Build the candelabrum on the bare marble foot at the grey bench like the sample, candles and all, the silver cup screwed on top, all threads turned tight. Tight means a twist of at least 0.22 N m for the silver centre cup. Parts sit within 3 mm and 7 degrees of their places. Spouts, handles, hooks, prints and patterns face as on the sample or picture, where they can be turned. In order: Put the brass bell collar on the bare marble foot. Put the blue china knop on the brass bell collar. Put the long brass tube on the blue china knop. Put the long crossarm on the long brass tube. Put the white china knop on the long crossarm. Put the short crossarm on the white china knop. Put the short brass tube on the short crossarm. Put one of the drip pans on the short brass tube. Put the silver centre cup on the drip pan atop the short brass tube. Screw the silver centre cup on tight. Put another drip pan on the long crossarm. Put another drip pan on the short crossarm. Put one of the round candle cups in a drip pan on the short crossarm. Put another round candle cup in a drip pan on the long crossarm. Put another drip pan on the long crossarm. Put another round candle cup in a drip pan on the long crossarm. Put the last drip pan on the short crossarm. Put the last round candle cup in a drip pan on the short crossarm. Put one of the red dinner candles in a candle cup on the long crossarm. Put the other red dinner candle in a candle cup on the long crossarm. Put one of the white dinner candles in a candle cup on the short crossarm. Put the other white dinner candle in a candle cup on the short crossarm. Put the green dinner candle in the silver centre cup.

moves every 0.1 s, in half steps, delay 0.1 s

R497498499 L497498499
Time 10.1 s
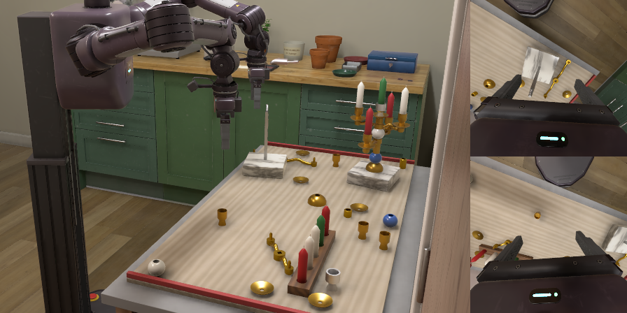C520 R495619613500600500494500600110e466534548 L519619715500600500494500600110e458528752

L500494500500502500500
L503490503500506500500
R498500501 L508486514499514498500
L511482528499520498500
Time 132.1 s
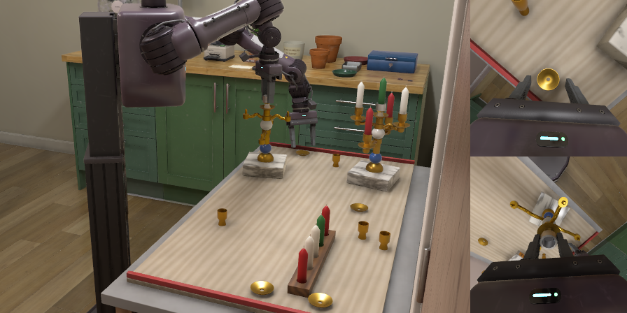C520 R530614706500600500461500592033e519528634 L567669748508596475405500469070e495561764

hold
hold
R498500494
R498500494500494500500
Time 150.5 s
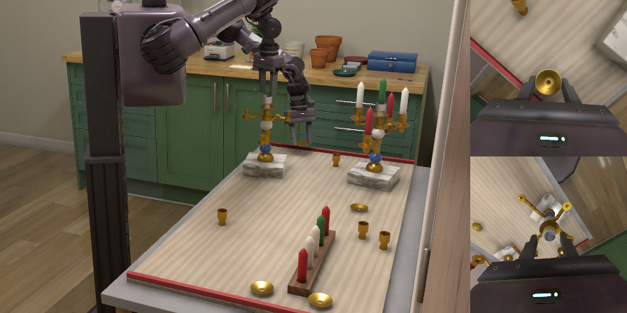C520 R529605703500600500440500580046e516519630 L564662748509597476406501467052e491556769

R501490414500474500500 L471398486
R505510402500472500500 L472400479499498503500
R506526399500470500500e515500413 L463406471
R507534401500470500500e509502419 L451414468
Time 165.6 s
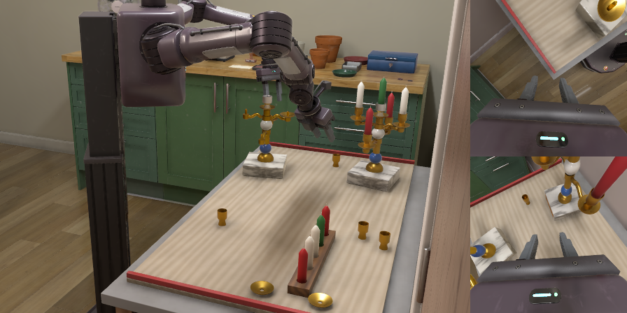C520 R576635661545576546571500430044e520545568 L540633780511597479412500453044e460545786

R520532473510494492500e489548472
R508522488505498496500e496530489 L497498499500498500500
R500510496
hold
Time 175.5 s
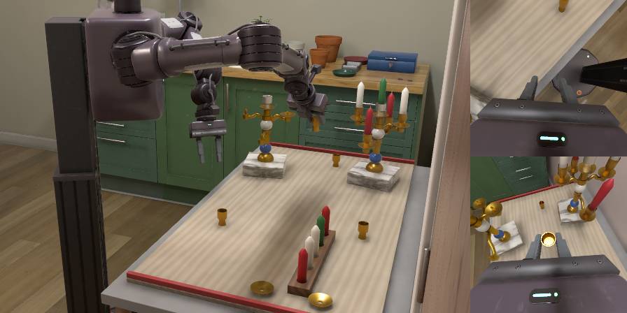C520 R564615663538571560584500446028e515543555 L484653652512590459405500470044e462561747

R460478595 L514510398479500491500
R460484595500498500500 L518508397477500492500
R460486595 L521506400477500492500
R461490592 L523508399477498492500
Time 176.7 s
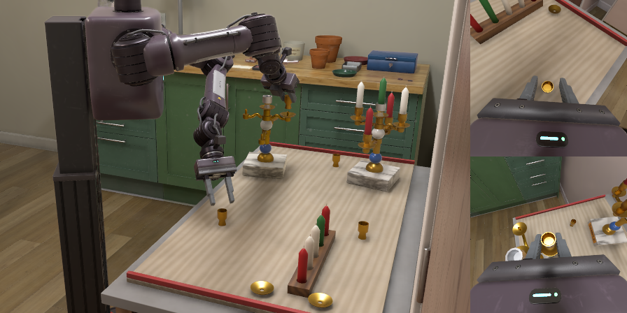C520 R548612705537570560585500448028e515543590 L494661599522571433405500469044e485585718

hold
hold
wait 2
R499498496 L500500500
L500502500
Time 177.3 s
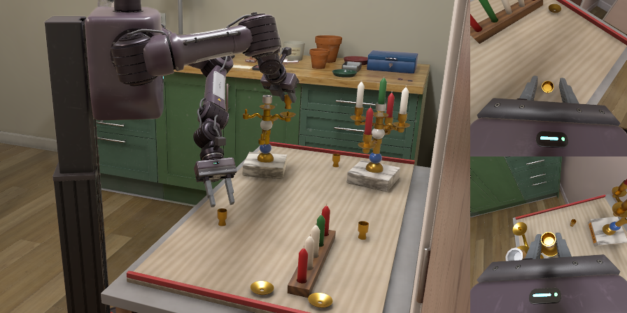C520 R548612705537570560585500448028e515543590 L494661599522571433405500469044e485585718

hold
hold
hold
R499504496 L499506498
R499514496 L499516498
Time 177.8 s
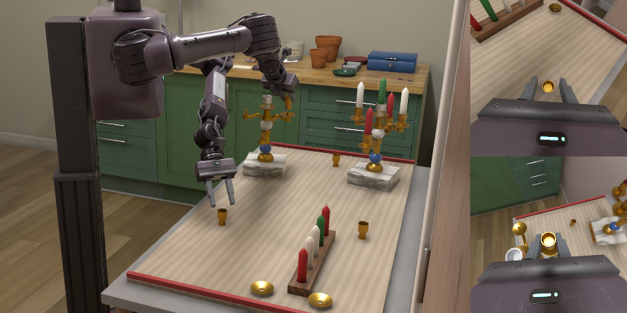C520 R548612704537570560585500448028e515544590 L495662599522571433405500469044e484585718

R499522496 L497530497
R497522499 L497538497
R497520499 L497532499
R497514497 L497520499
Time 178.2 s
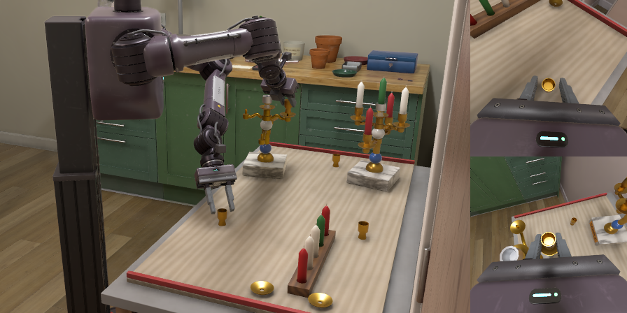C520 R548617704537570560585500448028e515546590 L494669599522571433405500469044e483589716

R497506497 L499508498
hold
L497500499
hold
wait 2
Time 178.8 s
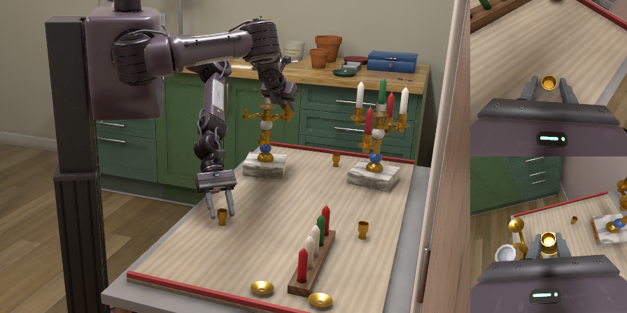C520 R548619704537570560585500448028e515547590 L494670599522571433405500469044e483590716

R499498498501500502513 L497498499500500500475
hold
L499500498
hold
hold
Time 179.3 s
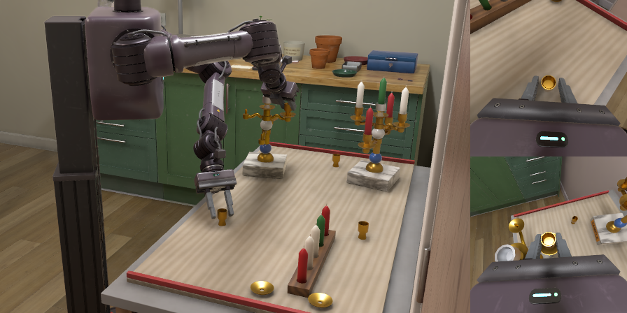C520 R548619704537570561585501448040e515547590 L494670599522571433405500469028e483590716

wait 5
R496498500
hold
hold
hold
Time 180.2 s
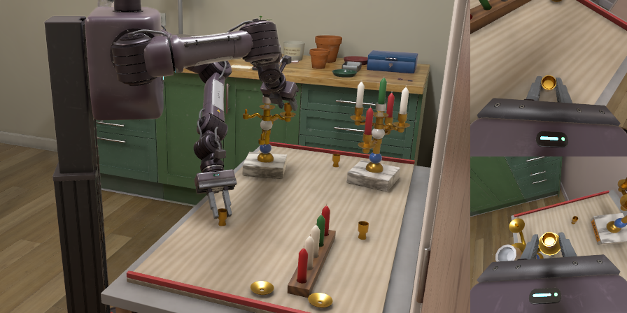C520 R548619705537571561585501448041e515547591 L494670599522571433405500469028e483590716

R493494488
R487490477
R479484463500502500500
R473482446498506501529 L497498499
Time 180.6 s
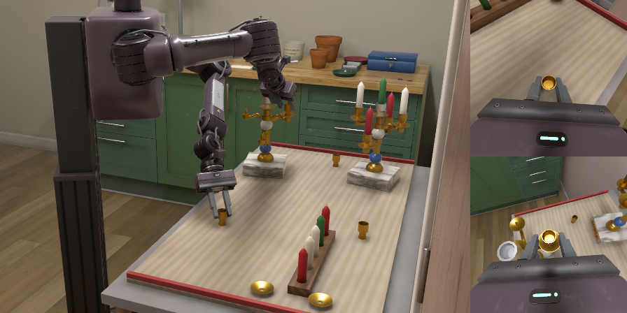C520 R546617702537570561585501447041e516545586 L494670599522571433405500469028e483590716

R473486425493516503500e503474458 L498488501
R478494410490526506500e501476463 L501474502
R488502402488532509500e501486459 L509454512
R497508398489534511500e501490459 L516438526
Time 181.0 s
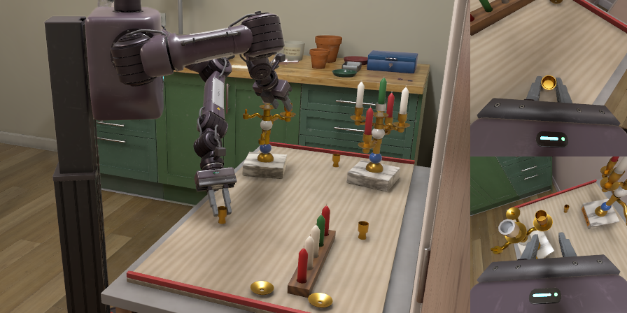C520 R541615685543575551577500436046e517541576 L494667600522571433405500469028e484586718

R505510397489534511500e499488460 L523426543500502500500
R509512396489534511500 L528420556
R511514397490534513500 L529420564500504500500
R513514396490534513500 L530422566500508500500
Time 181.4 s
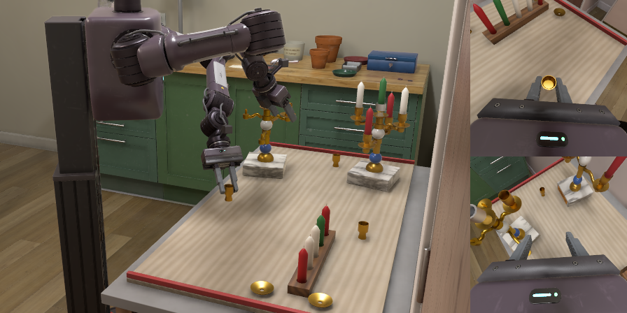C520 R543618659547582532556501417070e516539567 L501648612521571433405500470028e480573730

R518516397492534512500 L529426568500508500500
R520516398492532514500 L528428571500506500500e454436552
R521516400493532516500 L526430572500506500500
R524516401494534513500 L525434576500506500500
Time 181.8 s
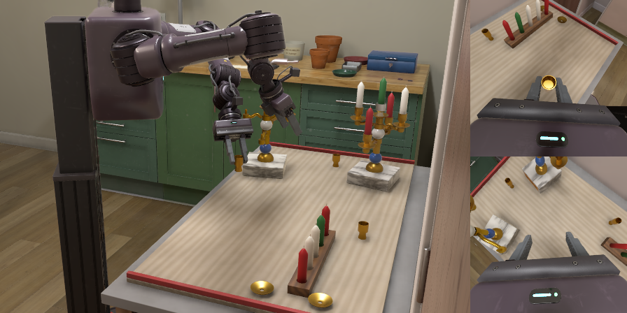C520 R547621640545588518536500407070e515540555 L507634626518571432403500474028e470559742

R524518401494534513500 L524436579500506500500
R524516401497532514500e486504454 L525436580
R524516401497532514500 L524438583500504500500
R524516403499534513500 L524440583
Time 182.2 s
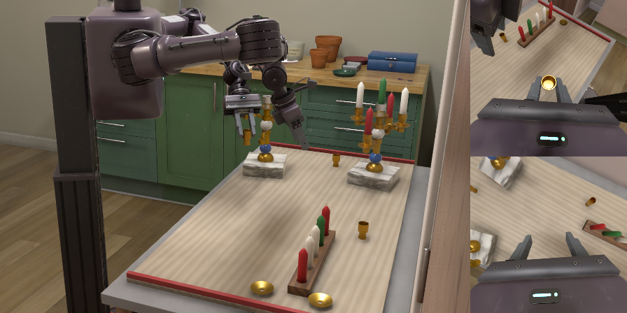C520 R553626615537593503509500400070e512541544 L513619646516571431402500478028e455553751

R524518403499534515500 L523442586500502500500
R526520402499532515500e482494464 L521446588500502500500
R525520404501532513500e481488467 L522450590
R525518404502534512500 L519452593
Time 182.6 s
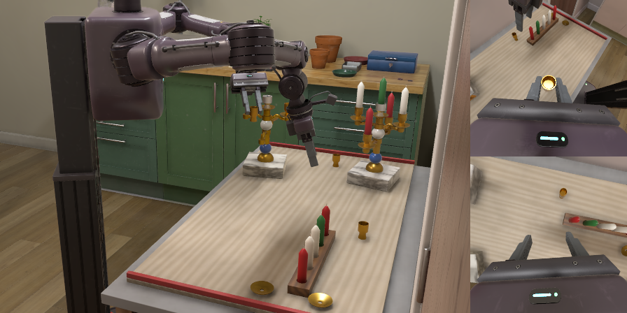C520 R559630594526596495483500401070e507541535 L518607665515571431402500479028e443550755

R523520403503534514500 L520456595
R522522401503532514500 L520460595
R523522403505532513500 L519466598500498500500e489484498
R521524404505532513500 L519472600e496484500
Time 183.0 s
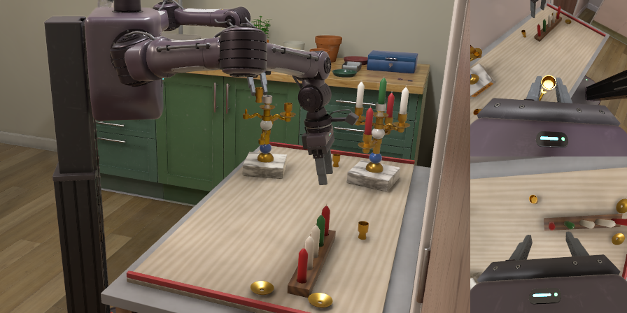C520 R563634576516599493462500408070e504545528 L522599684515570431402500479028e437548756

R516524404507532512500 L518478602500496500500
R514524404506532510500 L518488602
R512526405506534510500 L520500602502496499500
R512528405508534510500 L522514601502494499500
